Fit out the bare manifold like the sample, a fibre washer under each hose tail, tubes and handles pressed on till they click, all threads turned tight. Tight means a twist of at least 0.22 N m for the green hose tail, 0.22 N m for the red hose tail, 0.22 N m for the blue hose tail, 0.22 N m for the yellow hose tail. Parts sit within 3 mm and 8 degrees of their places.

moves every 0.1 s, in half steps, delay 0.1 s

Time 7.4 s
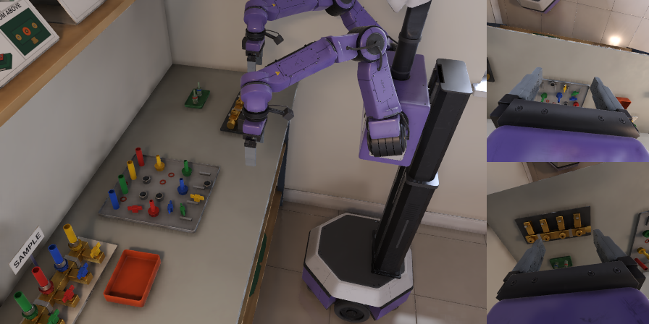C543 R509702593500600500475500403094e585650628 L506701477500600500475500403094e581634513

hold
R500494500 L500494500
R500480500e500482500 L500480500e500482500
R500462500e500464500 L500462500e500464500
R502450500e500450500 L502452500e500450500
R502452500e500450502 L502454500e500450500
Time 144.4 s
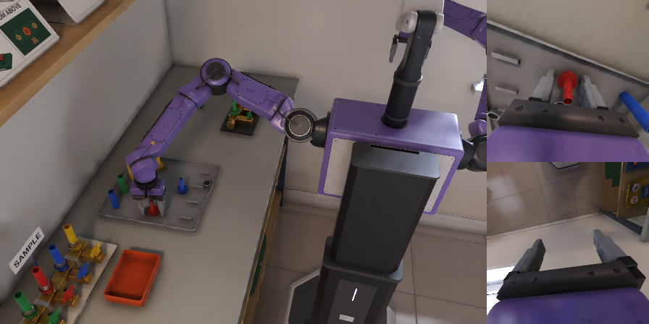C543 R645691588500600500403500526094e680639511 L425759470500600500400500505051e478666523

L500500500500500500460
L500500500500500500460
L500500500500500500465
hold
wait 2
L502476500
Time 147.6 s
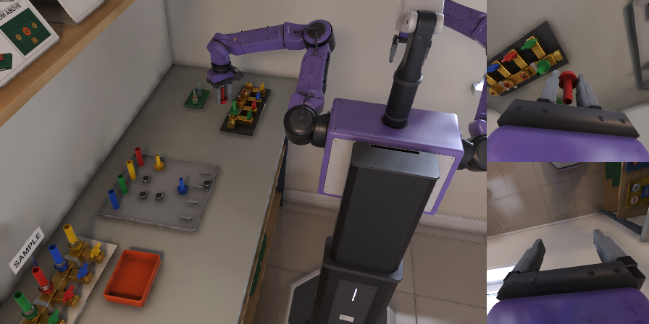C543 R645691588500600500403500526094e680640511 L480724579499600499420499440035e557650552

L556518611502480500500e506524511
L553524604502482500500e501526514
L543530585502484498500e497528517
L533536565502488500500
L518538539
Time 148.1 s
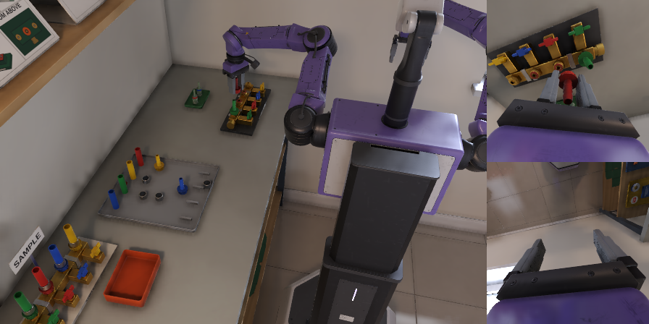C543 R645691588500600500403500526094e680640511 L492729602500600499430499428035e559656555

L508538519
L501528506
L500518502500498500500
L500508500
hold
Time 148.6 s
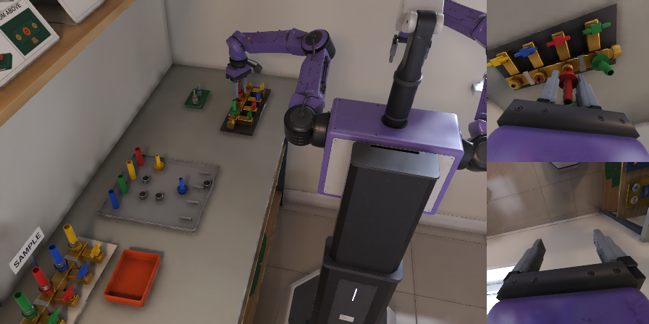C543 R645691588500600500403500526094e680639511 L493736606500600499432499427035e558660557

hold
L502510498502500498500
L502520498
L502526498
L500524500
L500522500
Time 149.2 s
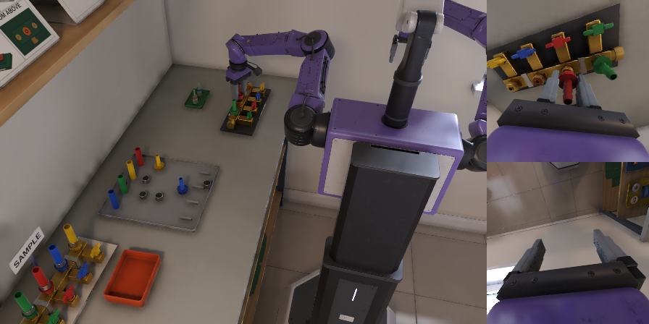C543 R645691588500600500403500526094e680639511 L494739606501600500432500427035e558661558

L500520500
L502516500e503514506
L502514500
L500512500
L500510500
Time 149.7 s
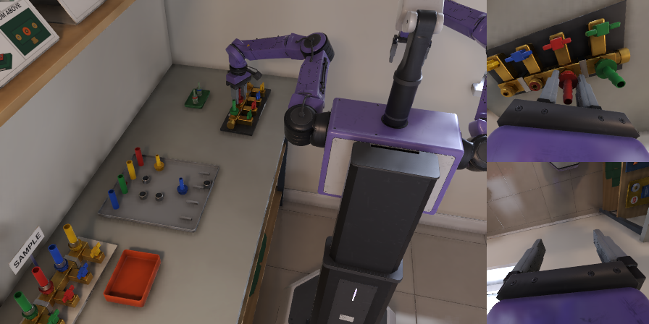C543 R645691588500600500403500526094e680639511 L494744606501600500432500427035e558663559

L500506500
hold
hold
hold
L500504498500544500500
L500504498500586500500e500502500
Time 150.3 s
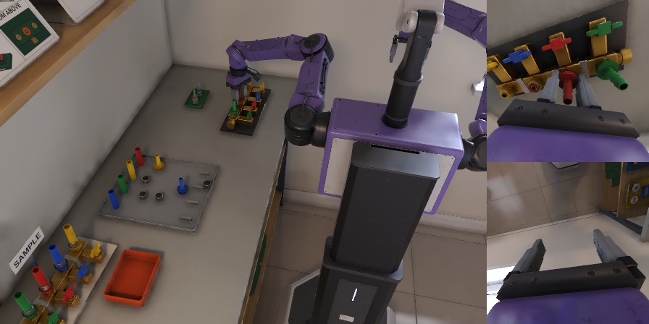C543 R645691587500600500403500526094e680639511 L494745606501600500432500427035e558664559

L500504498500612500500
L500504500500618500500e502506502
L500504500500618500500
L500504500502620500500e502504502
L500504500502618498500
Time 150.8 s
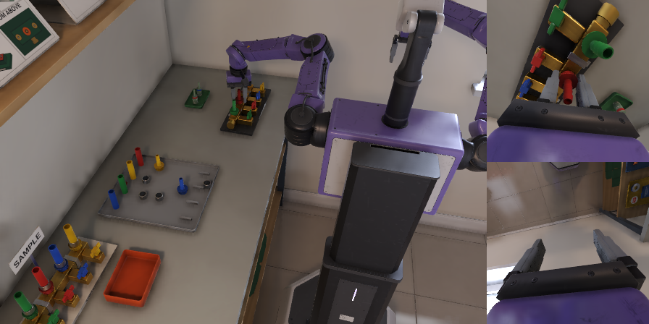C543 R645691587500600500403500526094e680639511 L494745606500600500400500499035e558664559

L500502498500618498500e500504500
L500502498500618500500
L500502498500620500500e500500500
L500502498500620498500e500504502
L500502498500618498500
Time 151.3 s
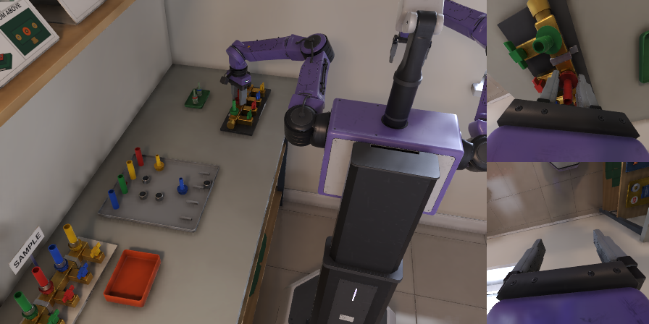C543 R645691588500600500403500526094e680640511 L494745606500600500442500581035e558664559

L500502498500616500500
L500502500500618500500e500500500
L500502500500618500500
L500502500500610500500e502502500
L500502498500574500500
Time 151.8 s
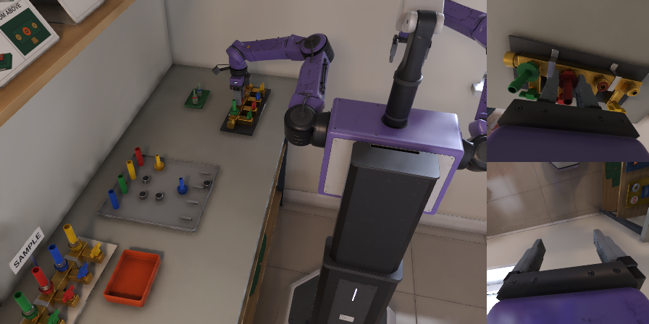C543 R645691587500600500403500526094e680639511 L494745606500600500533500594035e558664559

L500502498500536500500
hold
hold
hold
L500502498500500500512
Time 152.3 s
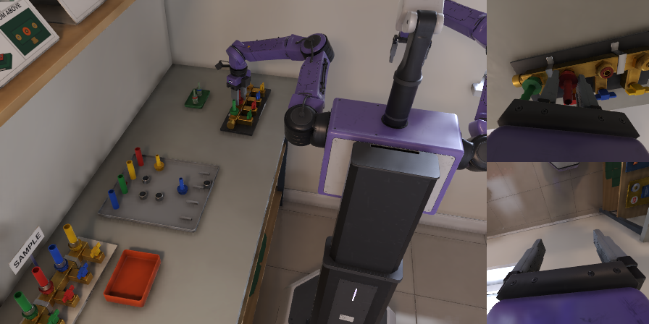C543 R645691588500600500403500526094e680639511 L494745606500600500562500578035e558664559

L500500498500492500500
L500500500500454500500e502506502
L500498502500410500500
L502500500500380500500e502502500
L502500500500372500500
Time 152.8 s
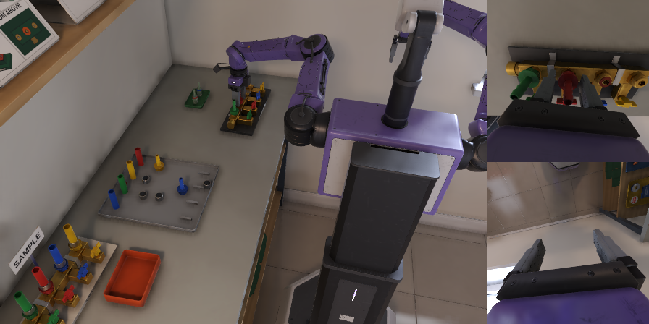C543 R645691588500600500403500526094e680640511 L494745606500600500530500595047e558665559

L500500500500372500500e502500500
L500498500500372500500
L500500500500372500500e500502502
L500500500500372500500
L500500500500372500500e502502500
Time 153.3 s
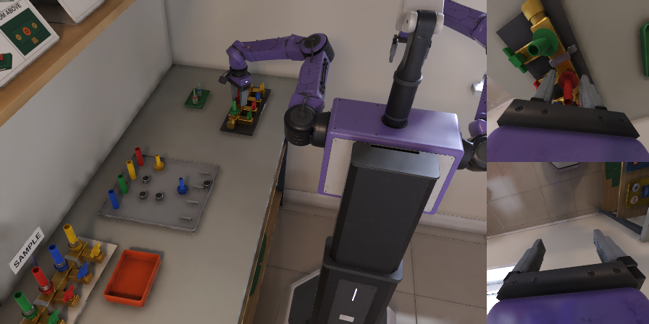C543 R645691588500600500403500526094e680639511 L494745606500600500433500574047e558664559

L500500500500372500500
L500500498500372498500e500502500
L500498498500372498500
L500500498500372500500e500504502
L500500500498372500500
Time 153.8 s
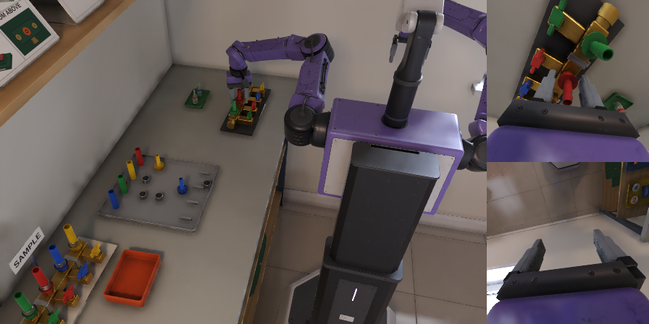C543 R645691588500600500403500526094e680640511 L494745606500600500402501479047e558664559

L500500500498374500500e500504502
L500498502500374500500
L500500500500372500500e502502500
L500500500500372500500
L500500498500372500500e500502500
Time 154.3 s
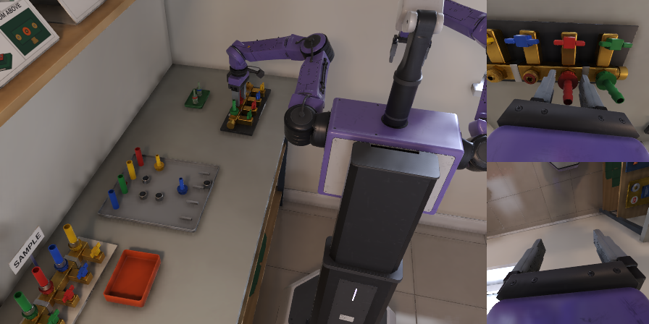C543 R645691588500600500403500526094e680639511 L494745606500600500468500405047e558664559

L500498500500372500500
L500500500500372500500e502502500
L500500500500372500500
L500500500500372500500e502500500
L500500500500372500500e502500500
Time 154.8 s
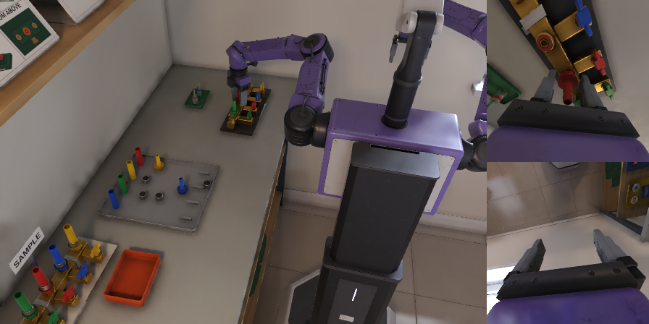C543 R645691588500600500403500526094e680640511 L494745606500600500566500425047e558664559

L500500500500372500500
L500500500500380500500e502502500
L500498500500418500500
hold
hold
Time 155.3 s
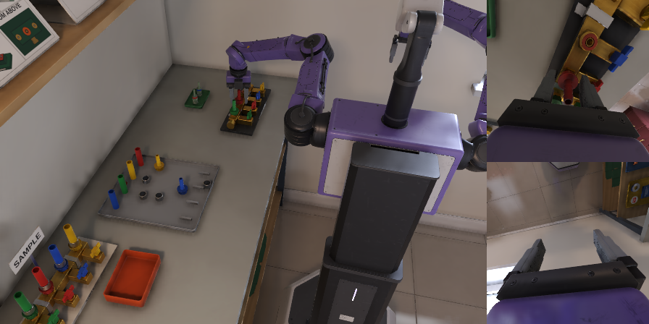C543 R645691588500600500403500526094e680640511 L494745606501600500600499502047e558664559

L500500500500500500460
L500500500500500500460
L500500500500500500460
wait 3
L500500500500500500490
L500500500500500500490
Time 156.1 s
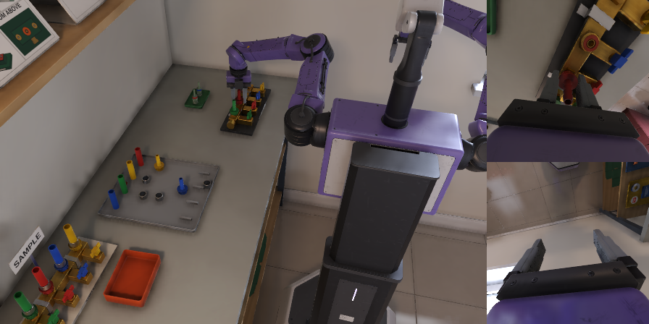C543 R645691588500600500403500526094e680640511 L494745606500600500600500503035e558664559

L500500500500508500490
L500500500500546500500
L500500500500590500500e502502500
L500500500500618500500
L500500500500626500500e504506501
L500500500500628500500
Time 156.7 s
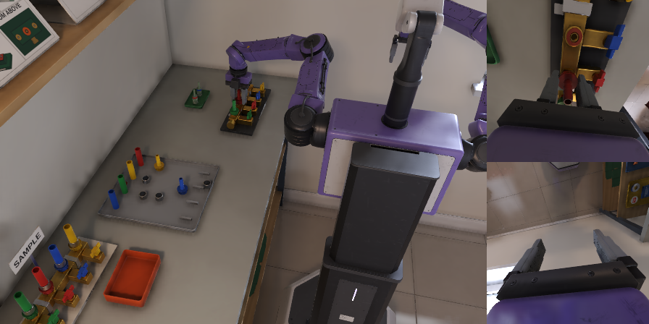C543 R645691588500600500403500526094e680640511 L494745606500600500590500457035e558664559

L500500500500628500500e502500500
L500500500502628500500e502500500
L500500500502628500500
L500500500502628500500e502500500
L500500500502628500500
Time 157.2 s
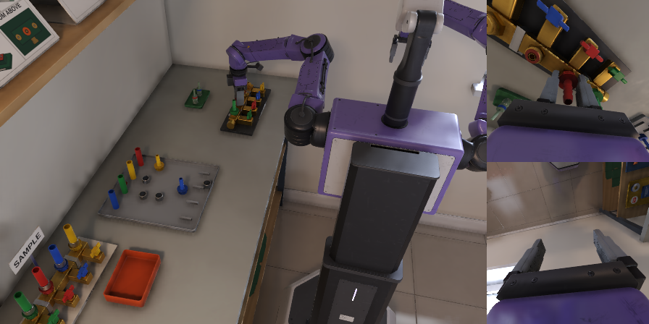C543 R645691588500600500403500526094e680639511 L494745606500600500509500400035e558664559

L500498500502628500500e502502500
L500498500502626500500
L500498500502628500500e502500500
L500498500502628500500
L500498498502628500500e500500500
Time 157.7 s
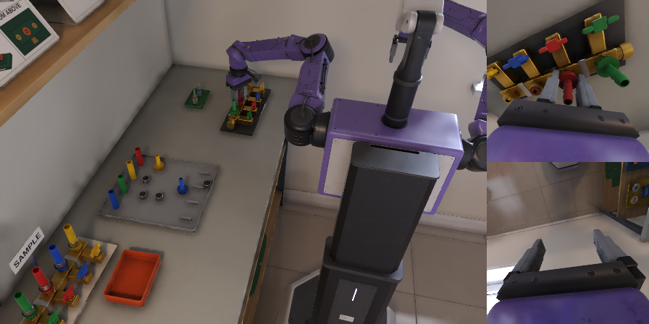C543 R645691588500600500403500526094e680640511 L494745606500600500419500441035e558664559

L500498498500628498500
L500498498500628498500e500502500
L502498498500628500500
L500498498500628498500e500500500
L500498498500628498500
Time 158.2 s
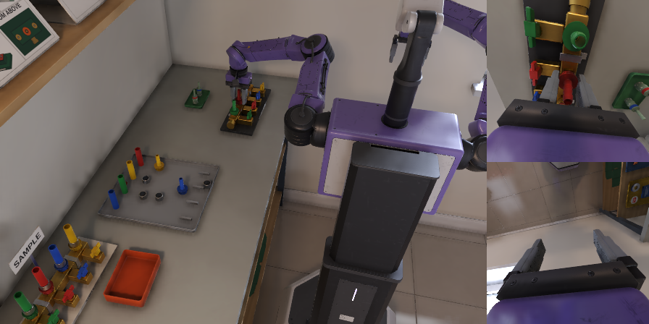C543 R645691588500600500403500526094e680640511 L494745606500600500409500540035e558664559

L500498498500628500500e500500500
L500498498500628500500
L500498498500628500500e502506502
L500498498500628500500
L500498498500628500500e502502500
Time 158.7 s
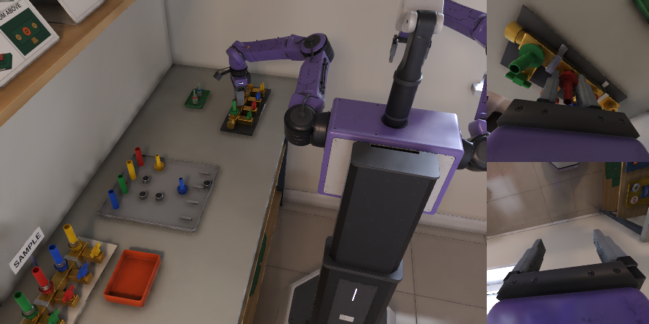C543 R645691588500600500403500526094e680639511 L494745606500600500489500599035e558664559

L500498498500620500500
L500498498500582500500
hold
hold
hold
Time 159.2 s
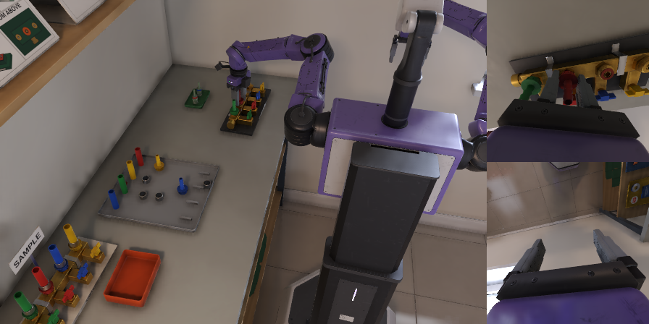C543 R645691588500600500403500526094e680640511 L494746606500600500561500579035e558664559

L500496498500500500512
hold
hold
L502500500
L502502502500492500500e504508501
